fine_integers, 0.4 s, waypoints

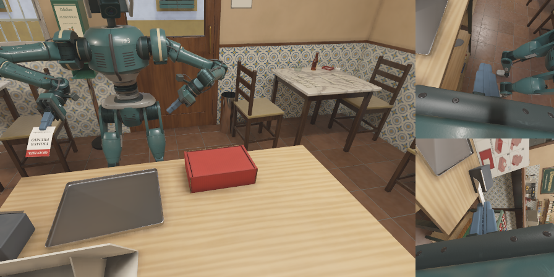R 504 -221 1061, 91 -11 -40, 40 -5 92, 0. L 389 231 1039, 1 -76 -65, -100 -1 0, 0. Base. Camera 1317 209 1474, -83 17 -54, 20 98 1
50363,-22062,106086,15809,13939,9146,13,38854,23095,103912,17099,-17026,7949,0,0,0,0

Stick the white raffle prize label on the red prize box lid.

50343,-22004,106064,15806,13932,9138,0,38869,23122,103899,17094,-17020,7951,0,1231,3669,15
